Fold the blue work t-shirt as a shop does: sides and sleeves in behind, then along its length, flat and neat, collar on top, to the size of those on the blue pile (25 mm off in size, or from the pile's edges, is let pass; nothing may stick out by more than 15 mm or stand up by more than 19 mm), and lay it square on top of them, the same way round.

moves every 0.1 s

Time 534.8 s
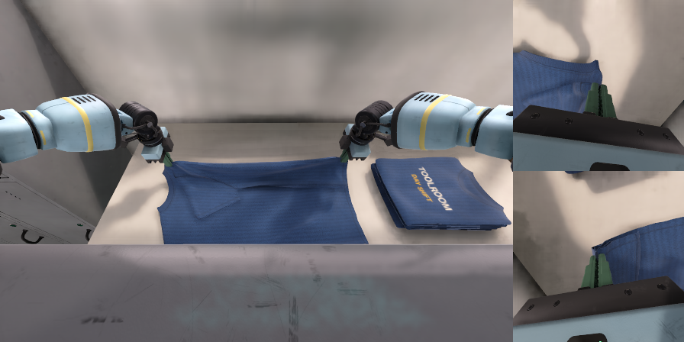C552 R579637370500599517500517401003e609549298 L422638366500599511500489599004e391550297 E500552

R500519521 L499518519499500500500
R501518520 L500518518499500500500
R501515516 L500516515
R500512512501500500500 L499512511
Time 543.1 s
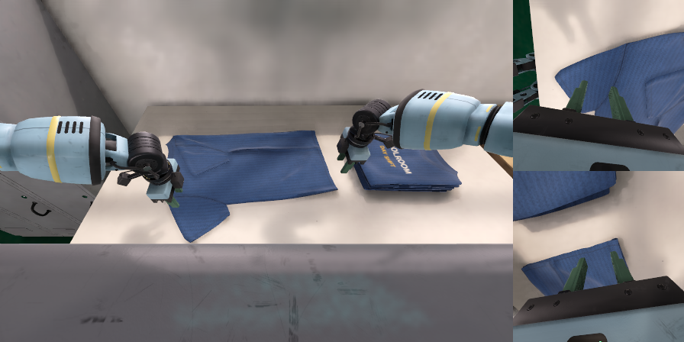C552 R574634358500600507500507400044e612545296 L440635326500600506500494600040e380543289 E500552

R496505483497500501500 L513506462498500500500e499502499
R497506484 L512507464498500500500e501503501
R497509488498500500500 L509511474498500500500
R498514492498500500500 L505515483498500500500
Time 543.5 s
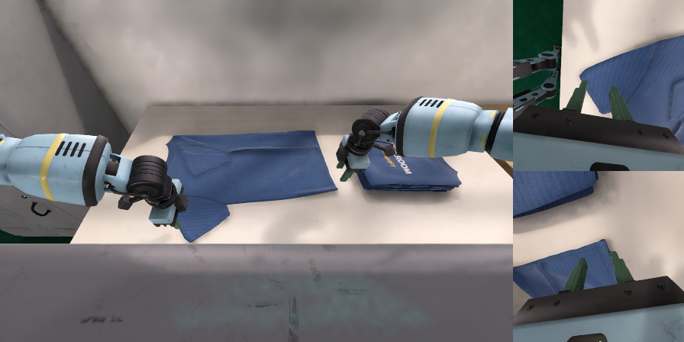C552 R573637352500600504500504400044e614546295 L445638311500600504500496600040e380545290 E500552

R498515495498500500500 L504517489498500500500
R498516496 L503518489498500500500
R497516495499500500500 L503517489498500500500
R498514495498500500500 L502515489
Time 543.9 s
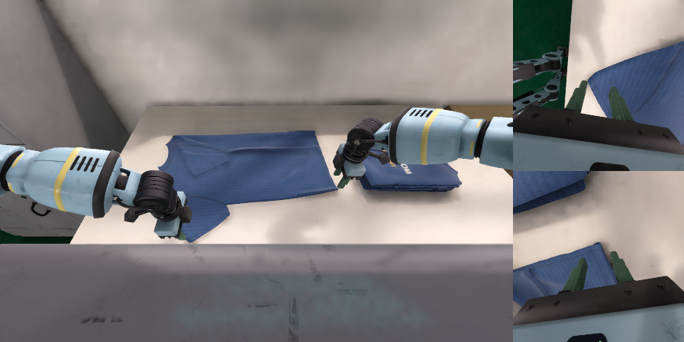C552 R572643349500600501500501400044e613550295 L447646306500600501500499600040e382550290 E500552

R499508497 L502510493
hold
R500500500
hold
hold
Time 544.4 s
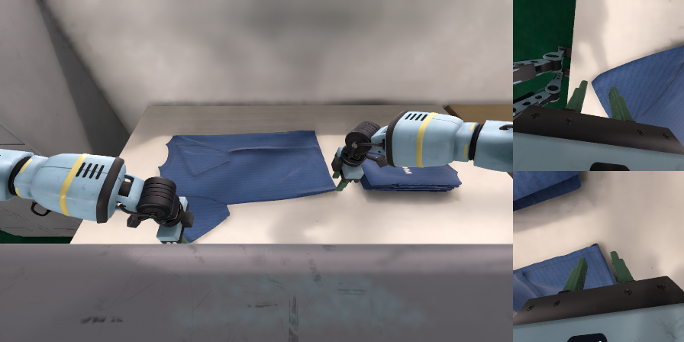C552 R572646349500600500500500400044e612551296 L447648304500600501500499600040e383552291 E500552

hold
R500509501 L500506501499499500500
R499517502501499499500 L501513502
R499521503e490509506 L502516502
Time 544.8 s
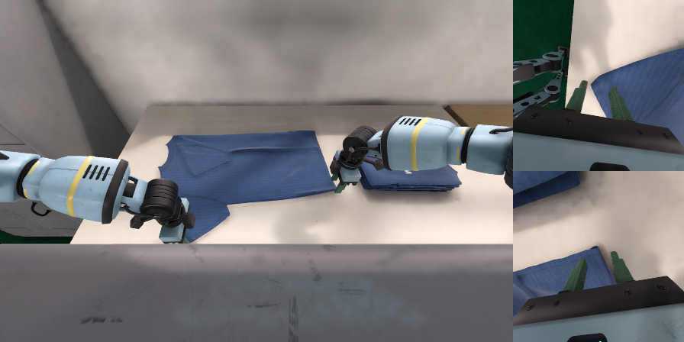C552 R572649349500600500500500400044e611553296 L447651305500600499500501600040e384553291 E500552

R499519504500500500500 L502515503
R500516502 L501512501
R500511500 L500509500
R500505500 L500505500
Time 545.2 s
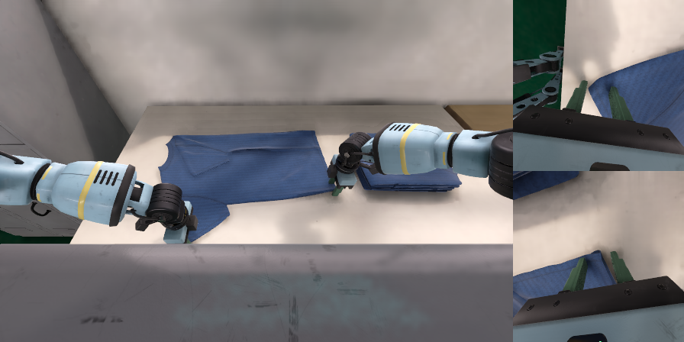C552 R572656350500600500500500400044e608557298 L448656305500600500500500600040e385557292 E500552

hold
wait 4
R500499500
hold
hold
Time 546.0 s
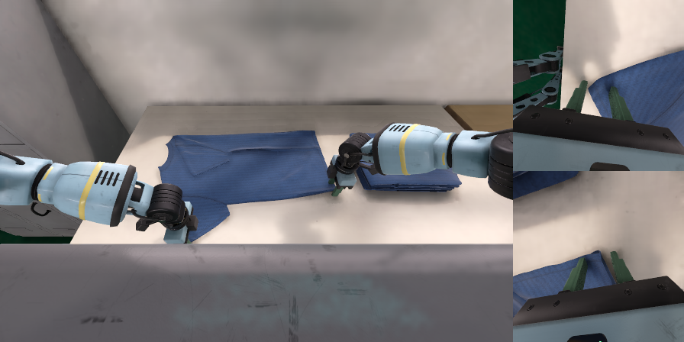C552 R571656350500600500500500400044e607557298 L448657305500600500500500600040e386557292 E500552

hold
R500501500 L500501500500500500503
R500502500 L500502500
R500503500 L500503500
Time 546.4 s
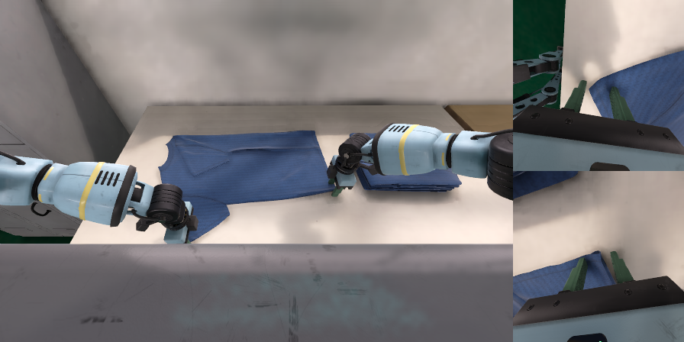C552 R571657350500600500500500400044e607557298 L448657305500600500500500600043e386557292 E500552

R500503500 L500503500
R500503500500500500494 L500503500500500500494
hold
R500503499
L499503499
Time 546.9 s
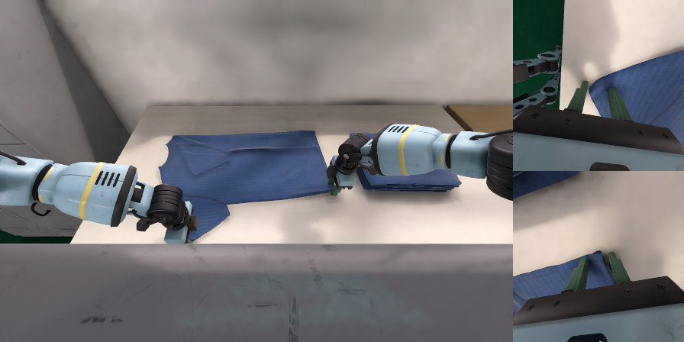C552 R571657350500600501500501400038e607557298 L448657306500600501500499600037e386557293 E500552

R500503499499500500494 L499503499499500500490
L500503499499500500490
L500503499499500500504
hold
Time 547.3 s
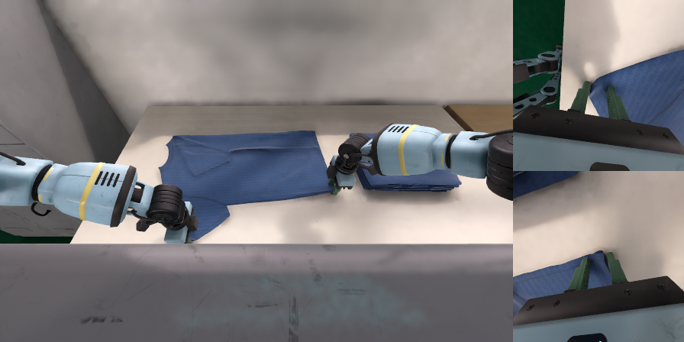C552 R571657350500600501500501400032e607557298 L448657305500600501499499600032e386557292 E500552

R500502499499500500497
R500502499499500500496
R500503498
R500503498499500500503
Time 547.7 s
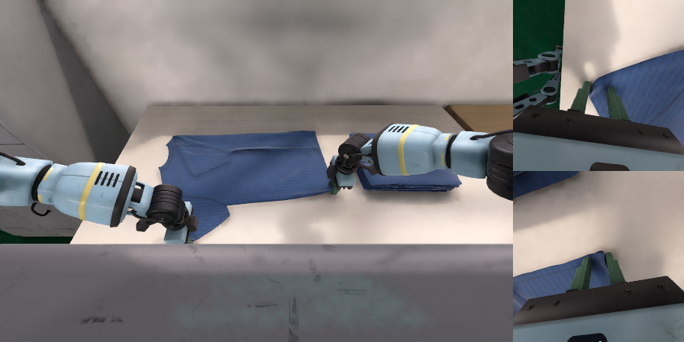C552 R571657350500600501500501400028e607557298 L448657305500600500499500600031e386557292 E500552

L499502500
hold
L500503500
hold
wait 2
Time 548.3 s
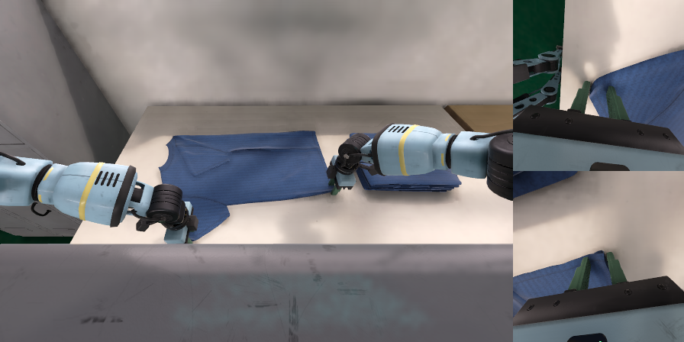C552 R571657350500600501500501400031e607557298 L448657305500600500499500600031e386557292 E500552

R501503499499500500492 L499503499499500500490
L499503499499500500490
R500503499500500500490
L500503499499500500504
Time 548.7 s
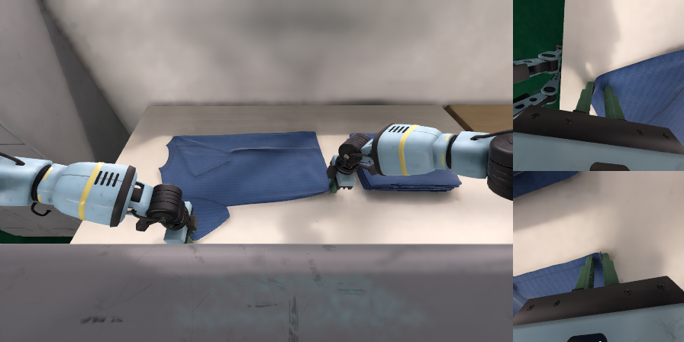C552 R571657350500600501500501400016e607557298 L448657305500600500499500600023e386557292 E500552

R500503499499500500504 L500503499499500500497
hold
R501503499
hold
R500504499499500500490 L500504499499500500493
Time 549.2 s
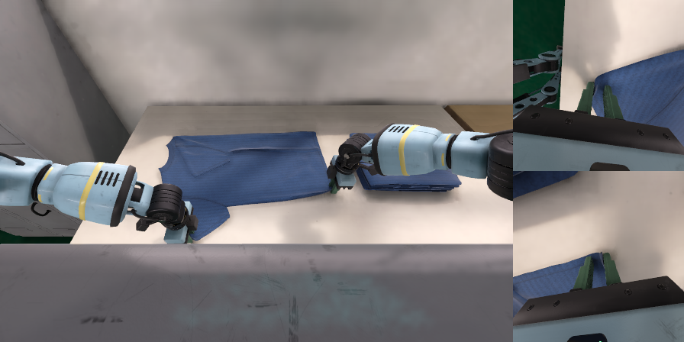C552 R571657350500600501500501400020e607557298 L448657306500600500499500600019e386557292 E500552

R500503499499500499490
L500503499
R501504498500499500504
R501504498500500500497 L500503499500500500496
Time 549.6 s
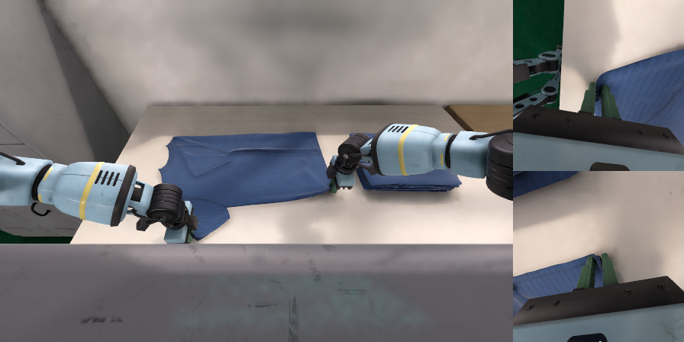C552 R571657350501600501500501400014e607557298 L448657306500600500499500600012e386557292 E500552

R501503499499500500493
L499503498499501500503
R500503499499500500504
L500504499499500500497
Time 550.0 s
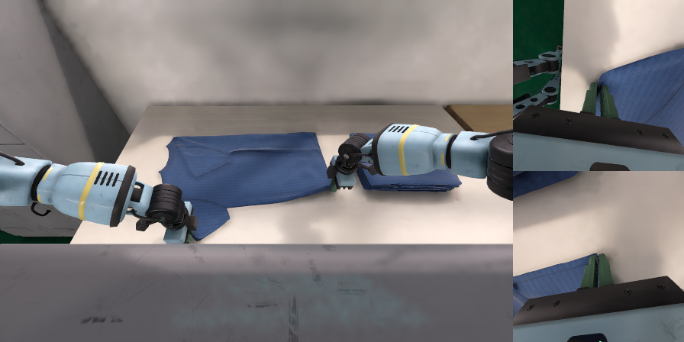C552 R571657350500600501500501400008e607557298 L448657305500600500500500600009e385557292 E500552

hold
hold
L499503499500500500506
hold
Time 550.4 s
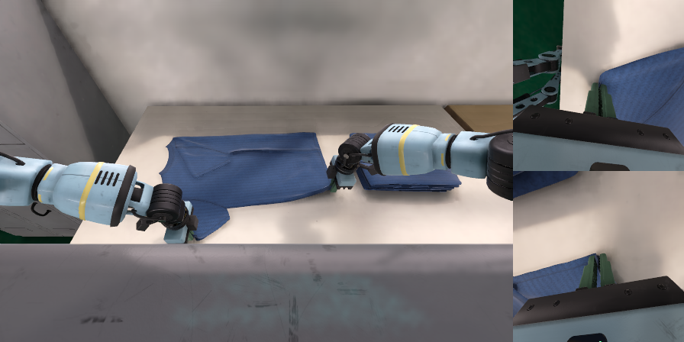C552 R571657350500600501500501400008e607557298 L448657305500600500500500600008e385557292 E500552

hold
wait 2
R500503499500500500495 L500504500499500501495
hold
hold
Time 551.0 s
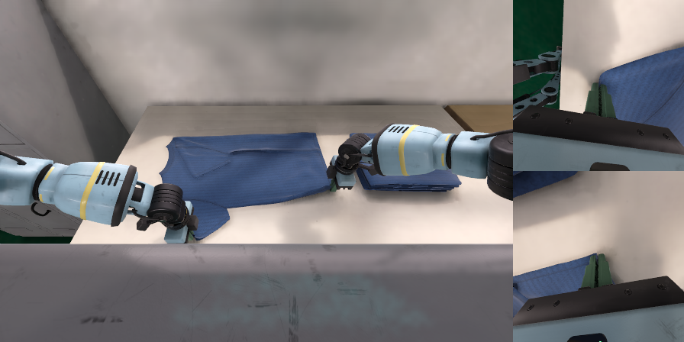C552 R571657350500600501500501400003e607557298 L448657306500600500500500600003e386557293 E500552

hold
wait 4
R501500501499500500500 L499496504
R501497502498500500500 L499489509
R500494504 L499484512500500499500
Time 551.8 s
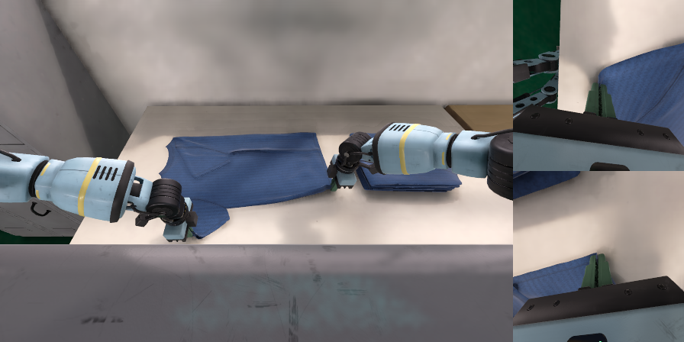C552 R572656350500600500500500400003e607557298 L448655307500600500500500600002e385556292 E500552

R500492504 L499483512
R500493503499501500500 L499480516
R500495504498501500500 L500477522
R499496505498500500500 L499475525
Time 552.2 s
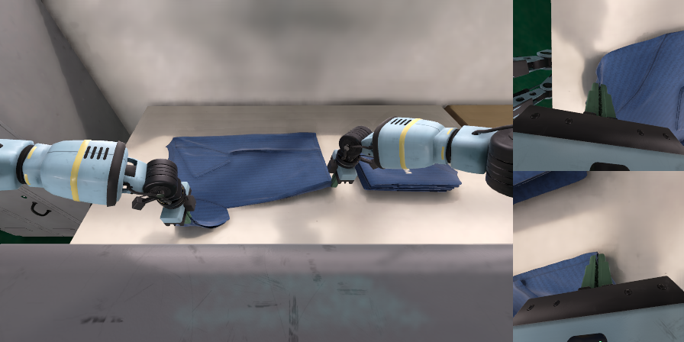C552 R571653352500600498500498400003e607556299 L447644316500600500500500600002e384550292 E500552

R499495505498500500500 L499476524e503483503
R500495505498500500500 L499475524
R500495505 L499475524
R500496504498500500500 L499476524
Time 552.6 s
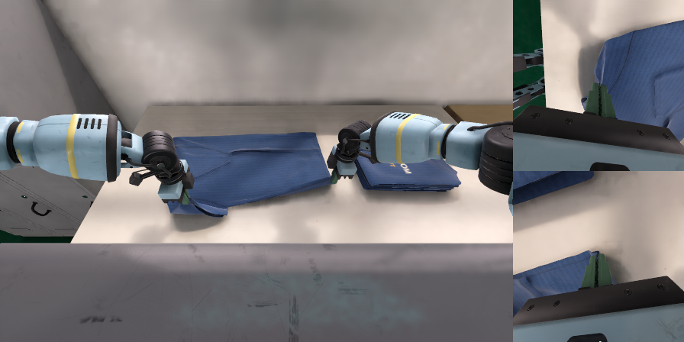C552 R571651355500600496500496400003e604556300 L447635326500600500500500600002e385544294 E500552

R500495505498500500500 L499476524
R500495505498500500500 L499476525
R499496505498500500500 L499477525
R500495505497500500500 L499477525
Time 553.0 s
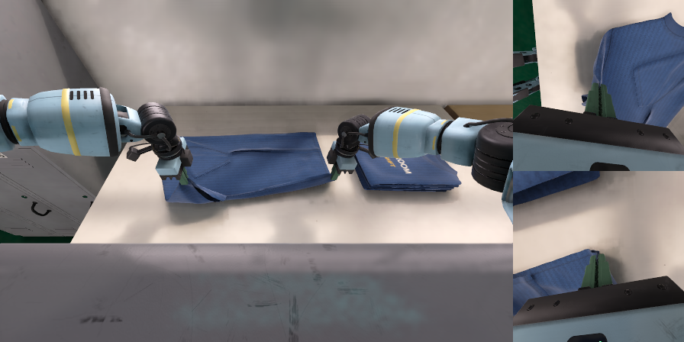C552 R571648357500600493500493400003e602556301 L446623338500600500500500600002e387540295 E500552

R500495505497500500500 L499477525
R500496506498500500500 L499477525
R500496506498500500500 L499477525
R499495505497500500500 L499478525
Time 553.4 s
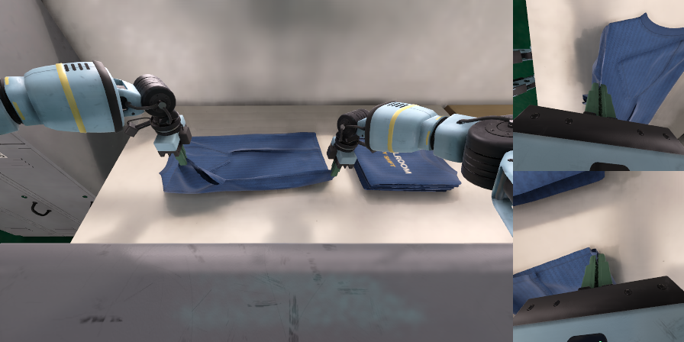C552 R571646360500599489500489401003e599556303 L446613349500600500500500600002e391536297 E500552

R499495505 L498479525e511491507
R500498505498500500500 L498492524e513496508
R500502505497500500500 L499505523
R499503505497500500500 L499512523
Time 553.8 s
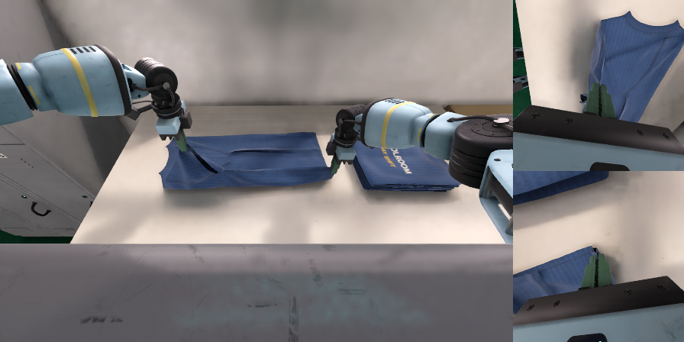C552 R571645362500599485500485401003e595557304 L445610359500600499500501600002e396535301 E500552

R499503505498500500500 L499514523
R500503505498500500500 L499516523501500500500
R500504505 L499519522502500500500
R500506505498500500500 L499522522503500500500
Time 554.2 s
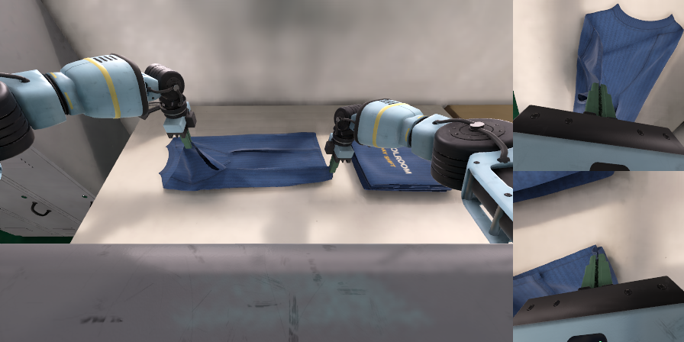C552 R571647364500598483500483402003e590560306 L445618369500600501500499600002e404541305 E500552

R500505505 L498522522503500500500
R500505505499500499500 L498522522503500500500
R500505505499500499500 L499521520503500500500
R500503503499500500500 L500513513
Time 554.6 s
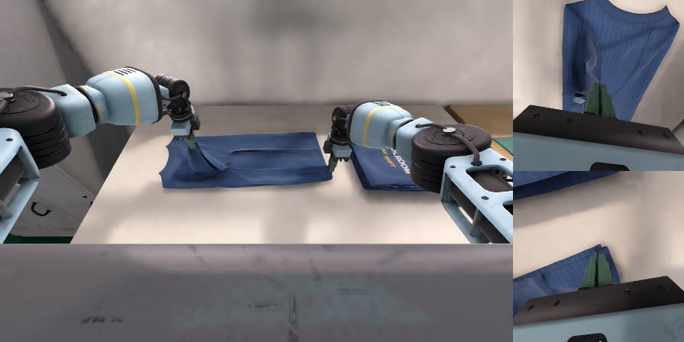C552 R571649366500598481499481402003e583564307 L444627377500600504500496600002e412548308 E500552

hold
hold
hold
hold
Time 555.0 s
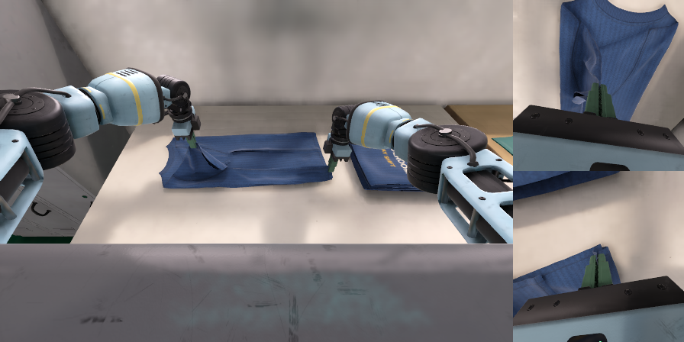C552 R571649366500598481500481402003e582564307 L444627378500600505500495600002e413549308 E500552

hold
hold
hold
R500496501501500500500 L499488497
R500491502502499500500 L498476495
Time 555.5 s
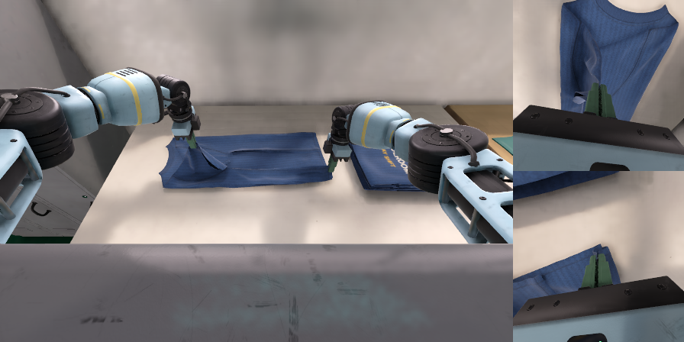C552 R571649366500598481500481402003e583564307 L444625377500600505500495600002e412548307 E500552

R501489502502499500500 L498471494
R501491502502500500500 L499475494500500500500
R500496505502500500500 L499486502
R500500508502500500500 L499498511501500500500
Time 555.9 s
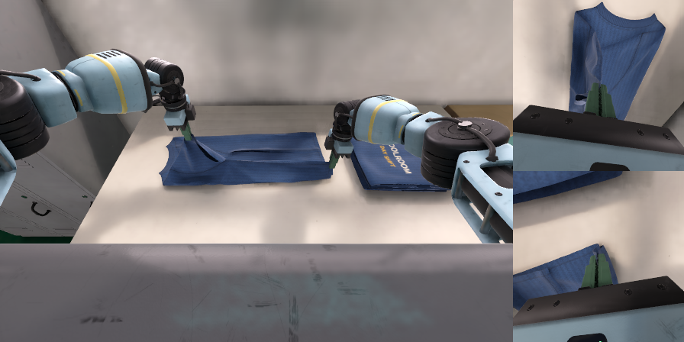C552 R571645368500599484500484401003e586560307 L444615376500600505500495600002e408542307 E500552

R500503509502500500500 L499506515
R500502509502500500500 L499505515502500500500
R500501506 L500502509
hold
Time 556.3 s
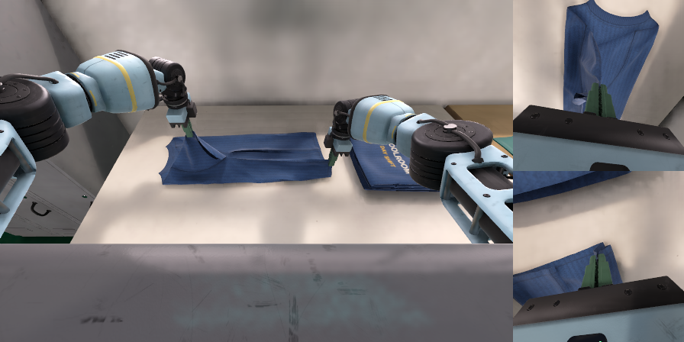C552 R571646371500599487500487401003e581562307 L443617381500600507500493600002e413545308 E500552

hold
hold
hold
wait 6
R500500499 L500500499
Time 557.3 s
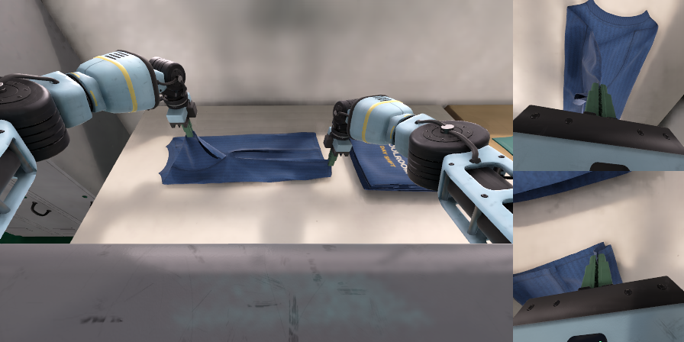C552 R571646371500599487500487401003e581563307 L443617382500600507500493600002e413545308 E500552

R500500498 L499500498 B502500500
R500500496 L499500496 B504500500
R499500495 L500500495 B506500500
R499501493 L499501494 B507499500
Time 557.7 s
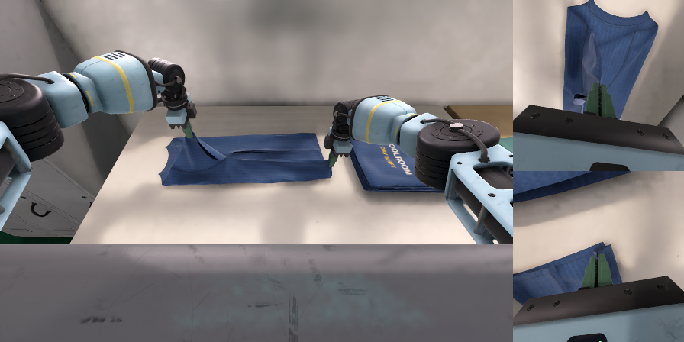C552 R571646370500599487500487401003e584561307 L443617380500600507500493600002e411544308 E500552

R500500491 L499500492 B509499500
R500500490 L500500489 B510499500
R499500489 L499500489 B511500500
R498500488 L499501488 B512499500
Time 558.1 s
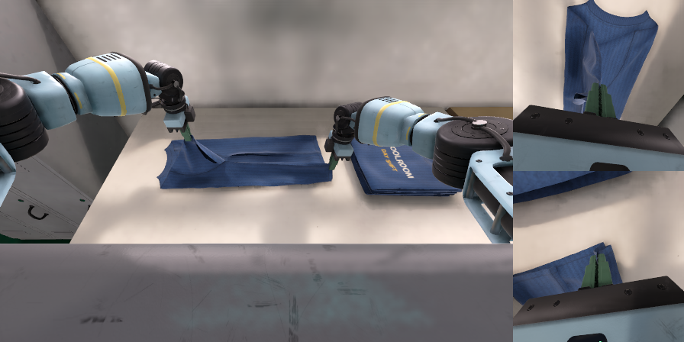C552 R570646366500599487500487401003e591559306 L443617376500600507500493600002e406543306 E500552

R498500486 L498500486e488493495 B514499499
R499500486 L499499485e488492495 B515499499
R500500485 L499499485 B515499500
R499501484 L499501484499500500500 B516499500
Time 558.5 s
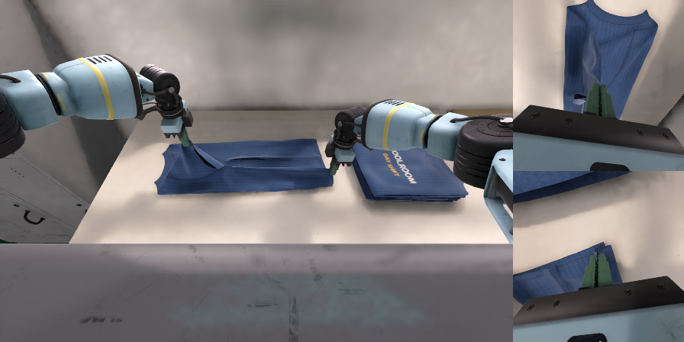C552 R570646359500599487500487401003e597556303 L442617369500600507500493600002e401540303 E500552

R498500484 L499500484 B516499500
R499500484 L499500484 B516499500
R499500484 L499500484 B516499500
R499500484 L498500484 B517499499
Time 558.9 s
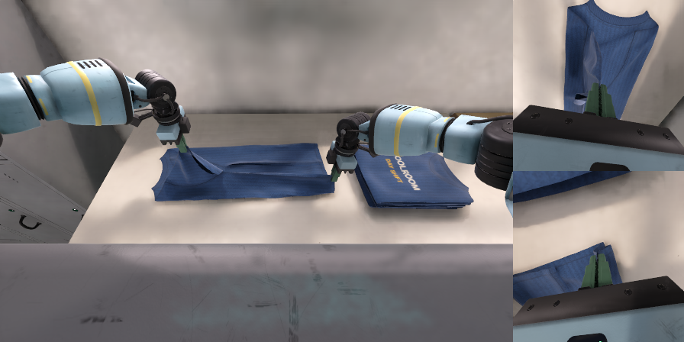C552 R569646352500599487500487401003e603554301 L442617362500600507500493600002e395539300 E500552

R498500484 L499500484 B516499499
R499500485 L499500485 B515499500
R499500485e508493496 L499499485 B515499500
R499500486 L498499485 B514499500
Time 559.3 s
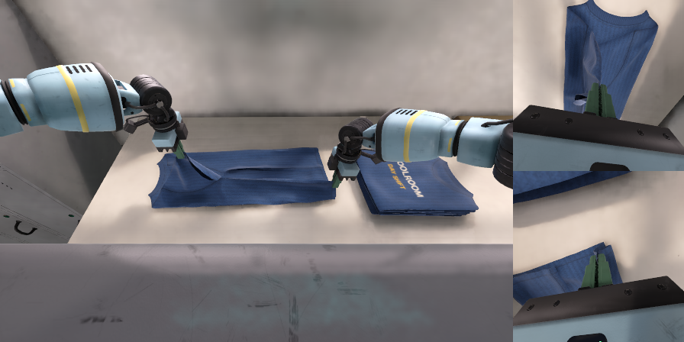C552 R569646346500599487500487401003e608552299 L441617356500600507500493600002e391537297 E500552

R499500488 L499501487 B513499500
R499500489 L499501489 B511499500
R499500490 L499500490 B510499500
R499500491 L499499491 B509500500
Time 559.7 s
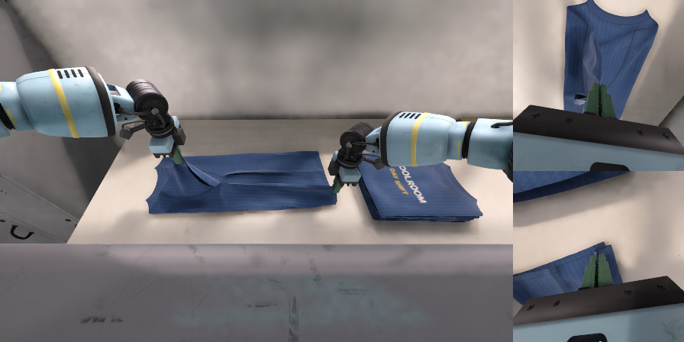C552 R568646341500599487500487401003e610551297 L441617351500600507500493600002e388537295 E500552

R500500493 L499499493 B507500500
R500500495 L499500495 B505500500
R499499496 L500500496 B504500500
R500499497
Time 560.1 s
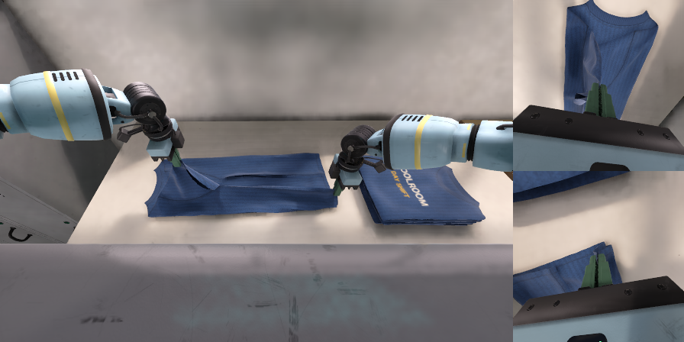C552 R568646338500599487500487401003e611550296 L440617348500600506500494600002e386537294 E500552

R500500499 L500500499
hold
hold
hold
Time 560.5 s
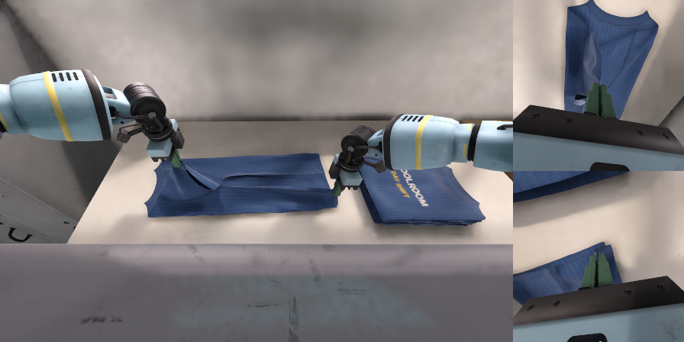C552 R568646338500599487500487401003e612550296 L441617348500600507500493600002e386537294 E500552

hold
hold
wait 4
R500501502498500500500 L500509506499500500500
R500501503496500500500 L500517513497500500500
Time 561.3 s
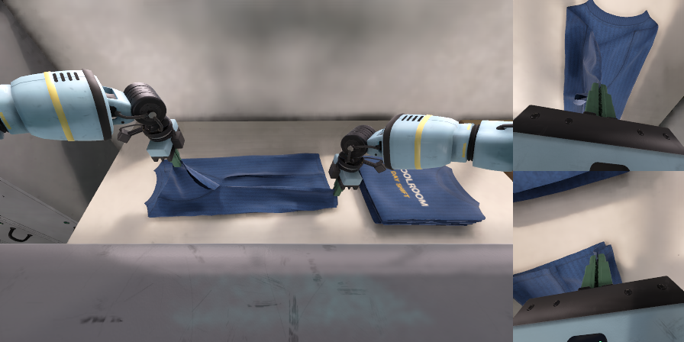C552 R568646339500599486500486401003e611550297 L440618349500600506500494600002e387538295 E500552

R501502504495500500500 L500521516496500500500
R501501505495500500500 L500520516497500500500
R500501504495500500500 L500521515497500500500
R500502503494500500500 L500520515497500500500
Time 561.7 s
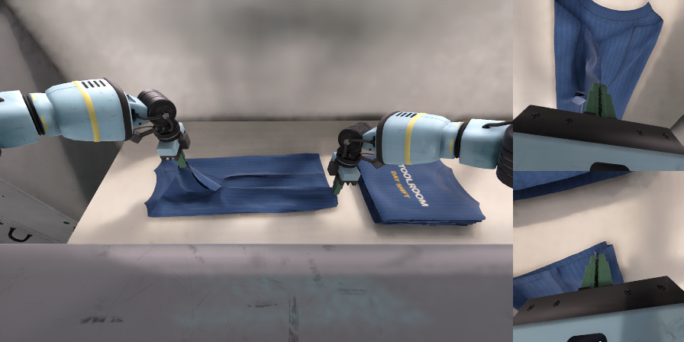C552 R568646340500598479500479402003e607552299 L440627356500600500500500600002e394544300 E500552

R500503504494500500500 L500521514497500500500
R500504504494500500500 L500521513498500500500
R501505503494500500500 L499522513498500500500
R500505503494500500500 L499521512498500500500
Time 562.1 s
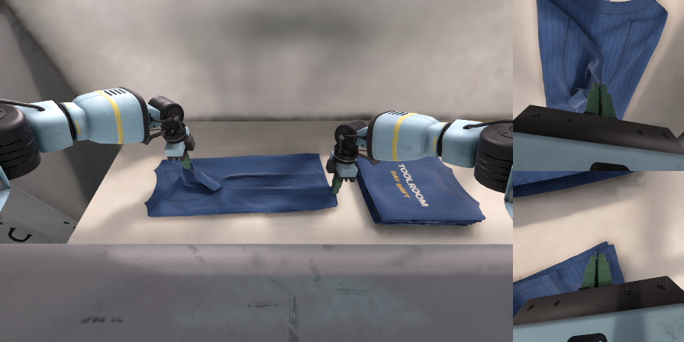C552 R568648342500595470500470405003e602556301 L440636361500600496500504600002e402551303 E500552

R500504503494500500500 L500521512498500500500
R500504503494500500500 L500521512498500500500
R500505504494500500500 L500519510
R500506503495500499500 L500515508499500500500
